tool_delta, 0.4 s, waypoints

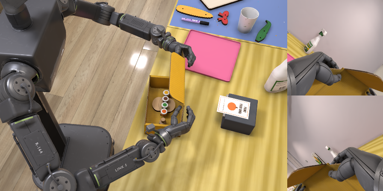R 140 891 554, 22 0 97, 97 -9 -22, 15, tips 12 25 104, 18 53 105, 3 53 105, -10 54 102, -23 56 92. L 164 893 774, 4 0 -100, -100 8 -4, 13, tips 13 -28 104, 17 -52 105, 3 -55 105, -11 -54 102, -23 -56 92. Base. Camera 1091, 0 82 57, 100 0 0

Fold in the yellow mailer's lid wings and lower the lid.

R500499501470501501505t500498500i500501500m500503500r500502500l500502500 L501501501531502500506t500504500i500497500m500499500r500498500l500498500 B500500500
